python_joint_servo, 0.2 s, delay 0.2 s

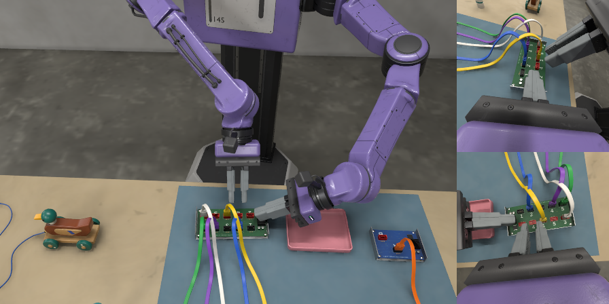R joints 111 -11 49 67 81 49 56, 623 109 859, 55 14 -82, 25 -97 0, 17. L joints 82 43 77 64 143 60 -106, 643 168 839, 20 -84 -51, -97 -25 2, 0. Torso joints 676. Camera 1124 213 1531, -67 -17 -72, -24 97 -1
right.servo_j([1.931, -0.186, 0.858, 1.177, 1.420, 0.851, 0.974])
right.gripper.move(0.017)
left.servo_j([1.431, 0.757, 1.338, 1.110, 2.494, 1.054, -1.851])
left.gripper.move(0.000)
torso.move(0.676)

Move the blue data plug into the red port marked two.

right.servo_j([1.718, -0.320, 0.905, 0.687, 1.541, 0.941, 0.585])
left.servo_j([1.420, 0.736, 1.325, 1.083, 2.483, 1.056, -1.850])
torso.move(0.675)
